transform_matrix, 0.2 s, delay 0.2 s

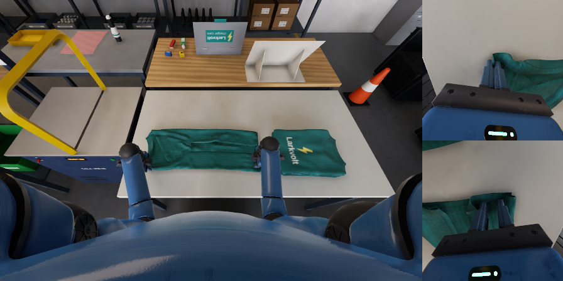R 433 -250 18, 3 0 -100, -100 1 -3, 24. L 402 337 21, 5 -1 -100, 100 3 5, 5. Base. Head 0 60. Camera 96 0 846, 50 0 -86, 0 -100 0
right matrix: -0.005 -0.999 0.033 0.433 -1.000 0.005 -0.004 -0.250 0.004 -0.033 -0.999 0.018; gripper: 0.024
left matrix: -0.029 0.998 0.052 0.402 1.000 0.030 -0.005 0.337 -0.007 0.052 -0.999 0.021; gripper: 0.005
base: 0.000 0.000 0.000
head: 0.002 1.046

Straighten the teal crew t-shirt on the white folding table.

right matrix: -0.005 -0.999 0.032 0.433 -1.000 0.005 -0.003 -0.250 0.002 -0.032 -0.999 0.015
left matrix: -0.020 0.997 0.078 0.406 1.000 0.020 0.000 0.343 -0.002 0.078 -0.997 0.047; gripper: 0.000
